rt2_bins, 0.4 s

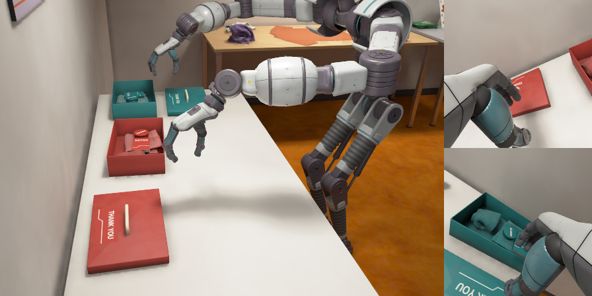R 804 -413 166, 0 -1 -100, 99 -17 1, 75, tips 22 11 153, 30 107 155, 6 107 154. L 927 437 173, 9 1 -100, -99 -12 -9, 62, tips 21 -17 153, 30 -99 155, 6 -99 155. Base. Camera 1206 1530 789, -30 -83 -47, -94 33 2

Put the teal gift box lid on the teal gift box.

0 87 141 120 128 128 128 122 128 131 128 128 124 128 128 124 128 128 128 128 128 128 128 122 128 128 128 128 128 128 128 128 128 128 128 128
